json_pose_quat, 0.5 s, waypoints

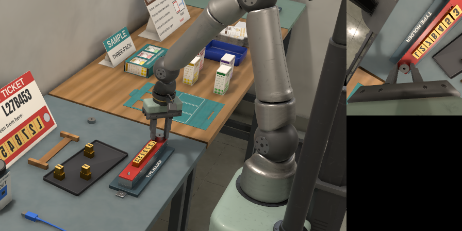R 401 -78 63, 0 0 -100, 72 70 0, 33. Camera -136 1318 1006, 29 -81 -50, -92 -39 10
{"arm": {"position": [0.401, -0.078, 0.063], "rotation": [0.000, 0.388, 0.922, 0.000], "gripper": 0.033}}

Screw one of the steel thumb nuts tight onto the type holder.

{"arm": {"rotation": [0.000, 0.438, 0.899, 0.000], "gripper": 0.000}}
